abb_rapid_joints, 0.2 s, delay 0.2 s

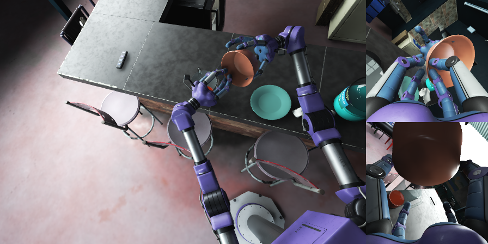R joints 72 30 39 143 -120 55, 779 -353 305, 30 95 -2, 94 -29 15, 172, tips 0 -106 179, 95 7 180, 0 86 182, -85 0 182. L joints 73 -21 34 102 -82 144, 767 -264 293, 6 -100 3, 19 4 98, 23, tips 0 21 179, 21 0 180, 0 -21 179, -22 0 179. Camera 415 100 1096, 35 -9 -93, -61 -78 -15
T_ROB_R: MoveAbsJ [71.8,29.8,38.7,142.8,-120.2,54.8], vmax, fine, tool0;
T_ROB_R: g_MoveTo 172.5;
T_ROB_R: Set_thumb [0.0,-106.3,179.1];
T_ROB_R: Set_index [95.5,7.5,179.9];
T_ROB_R: Set_middle [0.0,85.8,181.7];
T_ROB_R: Set_ring [-85.3,0.0,181.8];
T_ROB_L: MoveAbsJ [73.5,-20.8,34.3,101.7,-81.9,144.3], vmax, fine, tool0;
T_ROB_L: g_MoveTo 23.4;
T_ROB_L: Set_thumb [0.0,21.5,179.4];
T_ROB_L: Set_index [21.3,-0.1,179.6];
T_ROB_L: Set_middle [0.1,-21.5,179.4];
T_ROB_L: Set_ring [-21.7,-0.3,179.5];

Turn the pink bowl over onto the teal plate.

T_ROB_R: MoveAbsJ [71.8,29.8,38.8,142.8,-120.2,54.8], vmax, fine, tool0;
T_ROB_R: g_MoveTo 157.3;
T_ROB_R: Set_thumb [0.0,-98.9,181.6];
T_ROB_R: Set_index [85.6,0.4,181.5];
T_ROB_R: Set_middle [0.0,86.2,181.7];
T_ROB_R: Set_ring [-85.7,0.0,181.8];
T_ROB_L: MoveAbsJ [75.9,-21.4,30.1,101.7,-80.4,142.0], vmax, fine, tool0;
T_ROB_L: g_MoveTo 5.7;
T_ROB_L: Set_thumb [0.0,11.9,179.2];
T_ROB_L: Set_index [12.6,-0.1,178.6];
T_ROB_L: Set_middle [0.1,-12.0,179.3];
T_ROB_L: Set_ring [-12.2,-0.3,179.3];
